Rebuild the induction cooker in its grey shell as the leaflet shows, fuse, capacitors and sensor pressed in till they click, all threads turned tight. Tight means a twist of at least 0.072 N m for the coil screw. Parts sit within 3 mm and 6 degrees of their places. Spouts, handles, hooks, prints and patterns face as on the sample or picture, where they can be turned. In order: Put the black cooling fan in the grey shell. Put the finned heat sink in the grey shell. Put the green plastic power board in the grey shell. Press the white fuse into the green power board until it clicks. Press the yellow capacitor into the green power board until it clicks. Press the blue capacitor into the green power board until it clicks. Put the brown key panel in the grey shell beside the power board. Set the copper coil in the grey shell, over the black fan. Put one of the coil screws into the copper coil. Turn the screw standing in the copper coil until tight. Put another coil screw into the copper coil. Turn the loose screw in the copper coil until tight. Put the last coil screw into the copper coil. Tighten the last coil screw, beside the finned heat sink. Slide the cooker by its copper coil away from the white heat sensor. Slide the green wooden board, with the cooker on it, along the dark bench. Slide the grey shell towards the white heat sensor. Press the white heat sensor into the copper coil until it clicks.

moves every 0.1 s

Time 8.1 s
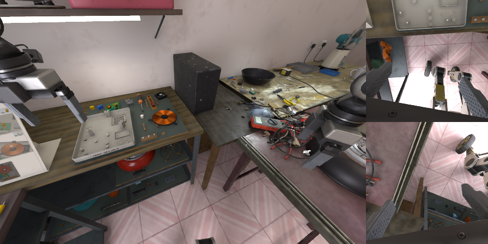C542 R584577314500600500458500409110e626529256 L408553304500600500598500520110e384487237 E489542

E357509
E378508
E403506
E432504
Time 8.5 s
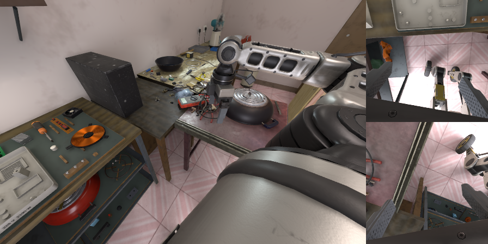C545 R525576347500600500514500401110e592528321 L382552243500600500571500570110e398487174 E456545

E461502
hold
hold
hold
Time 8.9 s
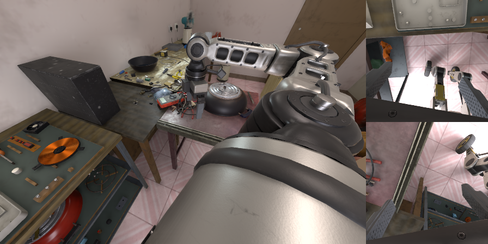C545 R509576349500600500527500404110e579528333 L382552228500600500561500579110e407486161 E448545

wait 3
B500500501
B501500507
B502500518
B503500531
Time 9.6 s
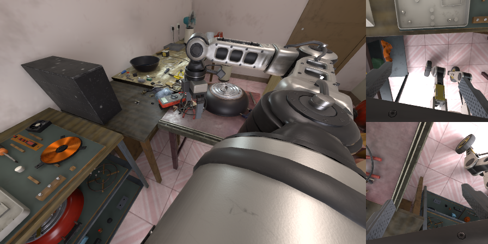C545 R509576349500600500527500404110e578528333 L382552228500600500561500579110e407486161 E448545

R499500500 L500500499 B504500543
R499500500500499500500 B506500553
B507500561
R499500500 L499501499 B507501568
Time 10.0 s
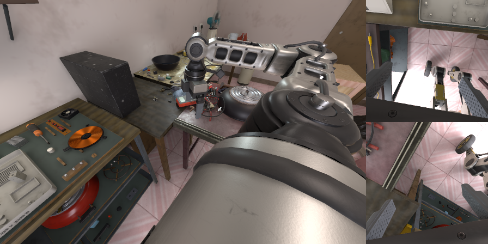C545 R508576349500600500528500404110e575528336 L382552227500600500561500579110e408487158 E448545

B507501573
L500500499 B507501575
B508500575
R500500500 B508500573
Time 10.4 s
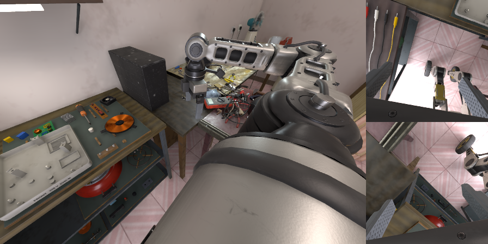C545 R508576349500600500528500404110e578528334 L382552227500600500561500579110e407487160 E448545

B507500569
B506501563
B506501556
B505500546
